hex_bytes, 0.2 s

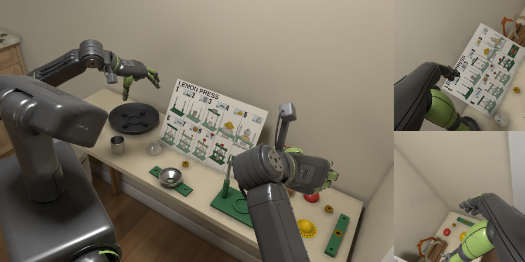R 261 475 529, 17 51 84, 95 13 -27, 96, tips 15 -12 123, 21 106 124, 4 106 125, -13 107 122, -28 104 102. L -149 601 966, 14 96 25, -86 24 -44, 96, tips 15 12 123, 23 -106 124, 6 -106 125, -10 -40 67, -21 -39 60. Base. Camera 977, 4 62 78, 100 -7 0

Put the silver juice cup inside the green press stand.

8008008008008008000008008008008008008008008008008008008008008008007DE82B85880080080017F80176B80B80886880D80689A800800800800800800800800800800
